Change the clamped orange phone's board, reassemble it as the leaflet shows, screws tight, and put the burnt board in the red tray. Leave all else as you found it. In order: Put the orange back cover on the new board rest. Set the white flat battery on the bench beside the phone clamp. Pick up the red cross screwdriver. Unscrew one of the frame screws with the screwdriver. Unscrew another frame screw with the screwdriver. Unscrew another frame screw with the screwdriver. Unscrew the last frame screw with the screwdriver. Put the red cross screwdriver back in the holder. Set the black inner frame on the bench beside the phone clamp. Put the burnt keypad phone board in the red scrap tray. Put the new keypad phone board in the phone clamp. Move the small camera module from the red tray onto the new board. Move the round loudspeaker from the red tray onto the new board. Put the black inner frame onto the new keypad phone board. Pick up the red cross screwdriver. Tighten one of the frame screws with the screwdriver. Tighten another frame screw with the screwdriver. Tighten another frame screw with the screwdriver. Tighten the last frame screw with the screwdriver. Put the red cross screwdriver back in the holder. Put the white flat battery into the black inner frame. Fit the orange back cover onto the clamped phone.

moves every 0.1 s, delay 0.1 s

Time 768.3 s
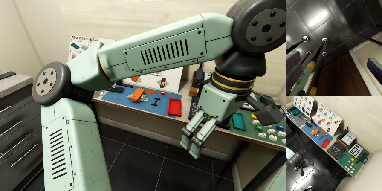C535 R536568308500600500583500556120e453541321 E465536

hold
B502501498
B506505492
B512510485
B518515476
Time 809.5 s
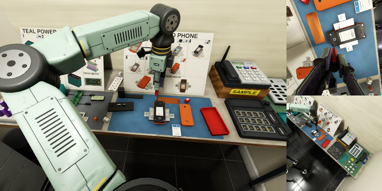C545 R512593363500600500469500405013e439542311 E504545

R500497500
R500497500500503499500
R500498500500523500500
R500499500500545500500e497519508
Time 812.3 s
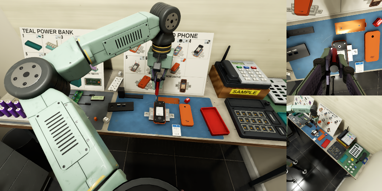C545 R513593364500600500597500475013e439551315 E504545

hold
R500503500
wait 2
R500503500500476500500
R499503501500453500500
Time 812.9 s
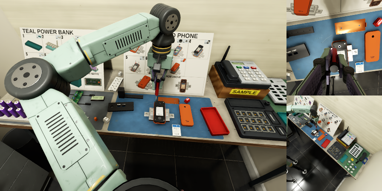C545 R513593364500600500597500475013e439552316 E504545

R499503501500442500500
R499503501500440500500
R499503500500439501500
R499503500500440500500e501493497
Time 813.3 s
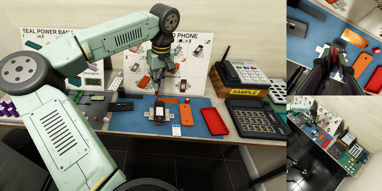C545 R512593364500600500588500547013e439545313 E504545

R499503500500439500500e500497498
R499503500499440500500e499503501
R499503499499439500500e499500499
R499503499500439500500e498503500
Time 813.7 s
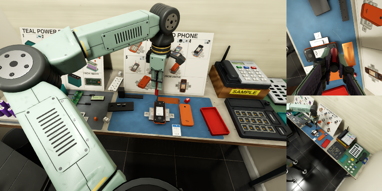C545 R512593364500600500523500597013e439543312 E504545

R499503499500439500500e499500499
R500503499499441500500e499503501
R500503499499439500500e499500499
R500503499500440500500e499503500
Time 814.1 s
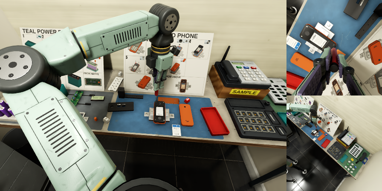C545 R512593364500600500441500581013e439543311 E504545

R500503499500440500500e499500499
R501503499500440500500e499503501
R501503499500440499500e499499499
R501503499500440499500e499503501
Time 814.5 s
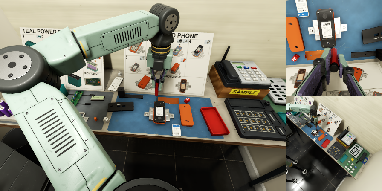C545 R512593364500600500400500508013e439543311 E504545

R501503500500440499500e500500500
R501503500499440500500e500504502
R501503500500441500500e501499500
R501502500500444500500e500504502
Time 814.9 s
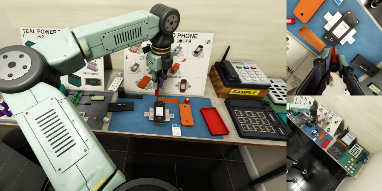C545 R512593363500600500429500430013e439543311 E504545

R501500500500464499500
R501498500500485499500
R501497500
R501497500500503500500
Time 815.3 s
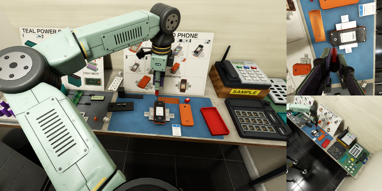C545 R512593363500600500474500403013e439543311 E504545

R499499500500523500500
R499500500500545500500
R499500500500558500500
R499500500500560501500
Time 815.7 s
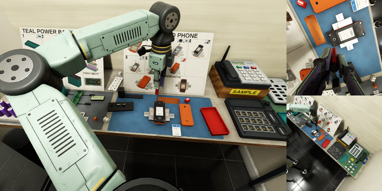C545 R512592363501600501445501416013e439546312 E504545

R499500500500560501500
R500500500500559500500e500502501
R500500501500559500500
R499500501500560500500e500497499
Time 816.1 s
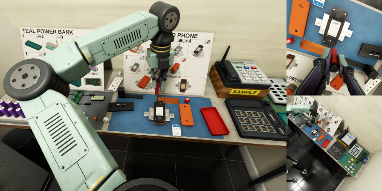C545 R512592363500600500401500486013e438551315 E504545

R500500501500560500500e500499500
R499500501500560500500e500495498
R500500500500559500500e500499499
R500500500500559500500e500503501
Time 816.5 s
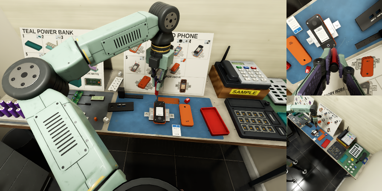C545 R512592364500600500425500567013e438551315 E504545

R501500501500559500500e501500501
R501500501500560500500
R500500501500558500500e501498500
R500500501500559500500e500499500
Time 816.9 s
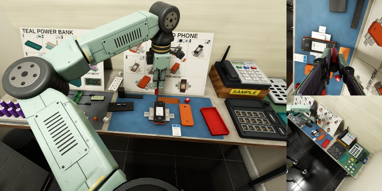C545 R512592364500600500501500600013e439551315 E504545

R500499500500559500500e500495498
R501500500500560500500e500500500
R501500500500560500500e501499500
R501500500500560500500e501499500
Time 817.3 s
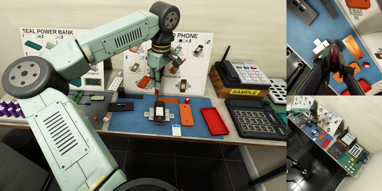C545 R512592364500600500582500557013e439551315 E504545

R501500500500560500500
R501500499500556500500e500499500
R500501500500535500500e500493497
R499502500500513501500
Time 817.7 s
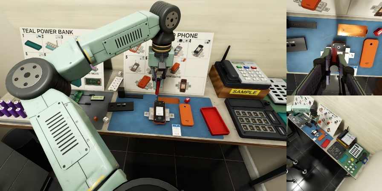C545 R513592364500600500599500486013e439551315 E504545

R500504500
R500505500500500500500
hold
R500504500
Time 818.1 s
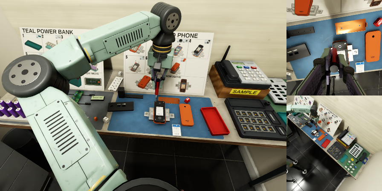C545 R513592364499600500597501474013e439550315 E504545

hold
hold
R500501500
R500499500
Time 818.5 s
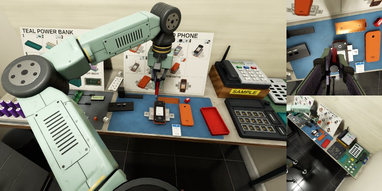C545 R513592364499600500597501475013e439550315 E504545

hold
hold
R501502500
R501504500
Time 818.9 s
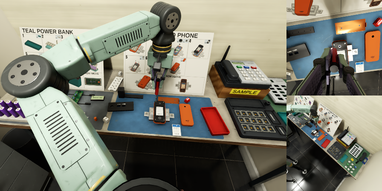C545 R512592364499600500597501475013e439550315 E504545

R500504500
hold
hold
R500503500500496500500
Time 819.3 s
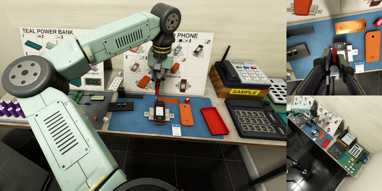C545 R513593364500600500597500475013e439550315 E504545

R500503500500477500500
R499503500500455500500
R499503501500442500500
R499503501500439500500
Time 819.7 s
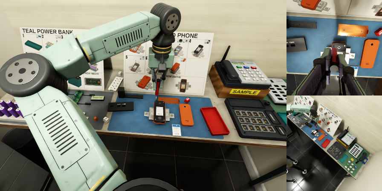C545 R513593364500600500600500506013e439547314 E504545

R499503500499439500500e501490496
R499503500500441500500e500494497
R499503499500440500500e499502500
R499503499500440500500
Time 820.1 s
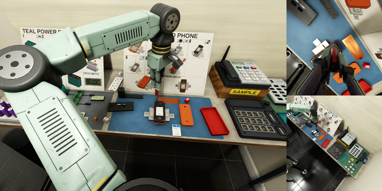C545 R512593364500600500551500586012e439543312 E504545

R499503499499441500500e498503500
R499503499499439499500e499501500
R499503499499441500500e499505502
R500503499499441500500e500500500
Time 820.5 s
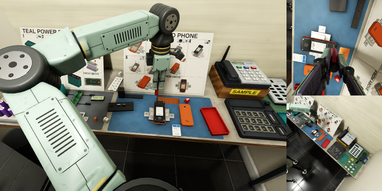C545 R512593364500600500479500598012e439542311 E504545

R500503499499439500500e499503501
R500503498499439500500e498503500
R500503498500440500500e498505501
R501503498499439500500e499501500
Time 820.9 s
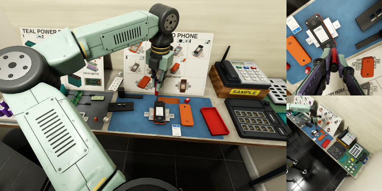C545 R512593364500600500413500549012e439543311 E504545

R501503499499439499500e500502501
R501503499499441499500e500501500
R501503499499441500500e500503501
R501503500499440500500e500501501
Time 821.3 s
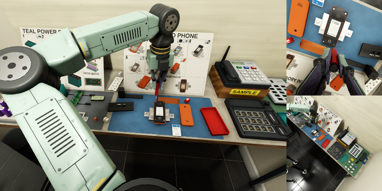C545 R512593363500600501406500466012e439543311 E504545

R501503500499441500500e500502502
R501502500500444499500
R501501500500463500500
R501498500500485500500
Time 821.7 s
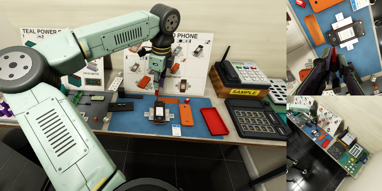C545 R512593363500600501469501405012e439541310 E504545

R501497500
R500497500500504500500e499504501
R499498500500524500500e498512505
R499500500500545500500
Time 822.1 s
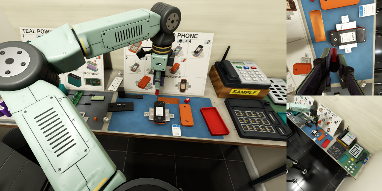C545 R512592363500600501473501404012e440541311 E504545

R500500500500556500500
R500500500500558500500e498513505
R499500500500560500500
R499500500500559500500
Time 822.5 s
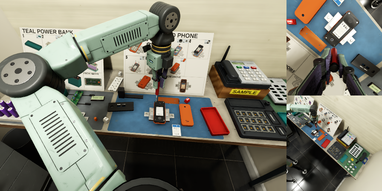C545 R512592363501600500415501447012e438548313 E504545

R499501500500559500500e500505502
R499500501500558501500
R499499501500559501500e501497500
R500500501500558500500e501500501
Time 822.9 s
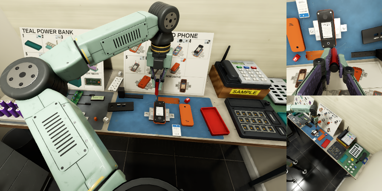C545 R512592363500600500405500530012e438551315 E504545

R500500501500559500500e500499500
R501500501500559500500e500500500
R501500501500559500500e501503502
R501500501500560500500e500498499
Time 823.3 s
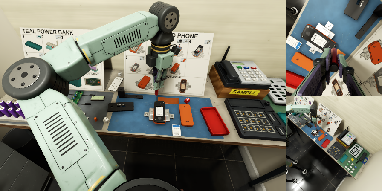C545 R512592364500600500469500595012e439551315 E504545

R500500501500560500500
R500500500500560500500e500495498
R501501500500559500500
R501500500500559500500e501498500
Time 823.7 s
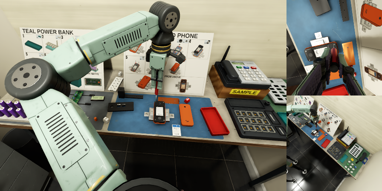C545 R512592364500600500543500590012e439551315 E504545

R501500500500559500500e501499500
R500499500500559500500e501498500
R501500499500558500500e500499500
R501500500500555500500
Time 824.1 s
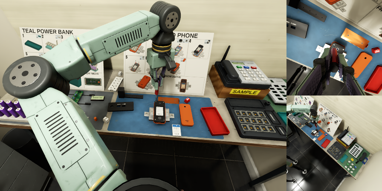C545 R512592364500600500596500527012e439551315 E504545

R500501500500536500500
R500502500500515500500
R500504499
R500505499
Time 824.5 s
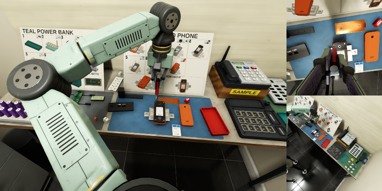C545 R513592364500600500597500475012e439553316 E504545

R500504500
hold
hold
R500503501500477500500
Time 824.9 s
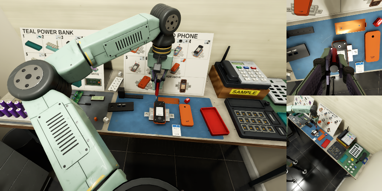C545 R513593364500600500597500475012e439553316 E504545

R499503501500454500500e500484493
R499503501500442500500
R499503500500442500500
R499503500500442500500
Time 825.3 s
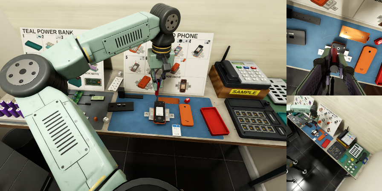C545 R513593364500600500593500536012e439546313 E504545

R499503500500441500500e501489495
R499503500499441500500e501495498
R499503500499440500500e499501500
R499503499499441500500e499501499
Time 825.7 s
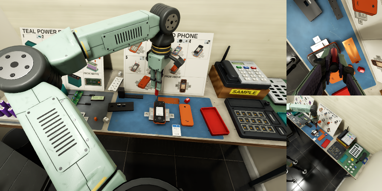C545 R512593364500600500546500589012e439543312 E504545

R499503499500442500500e498503500
R499503499500441500500e498502499
R500503499499442500500e499503501
R500503499499442500500e499501500
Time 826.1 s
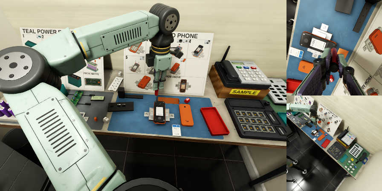C545 R512593364500600500455500589012e439543311 E504545

R500503498499442500500e500497498
R500503498500442500500e499500499
R501503499500441500500e499500499
R501503499499441499500e500502501
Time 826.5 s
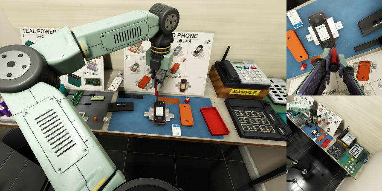C545 R512593364500600501407500537012e439542311 E504545

R501503499499445499500
R501503499500465500500e500496498
R501503500500485500500
hold
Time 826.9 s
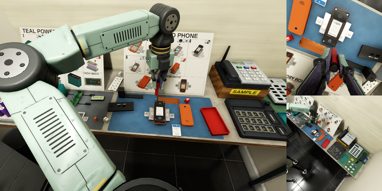C545 R512593363500600501406500466012e439541310 E504545

R500503500
hold
R500500500
R500498500
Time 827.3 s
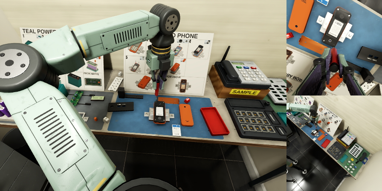C545 R512593363500600501406500465012e439541310 E504545

R500496500
R500494500
R501495500499504500500
R501497500499510500500
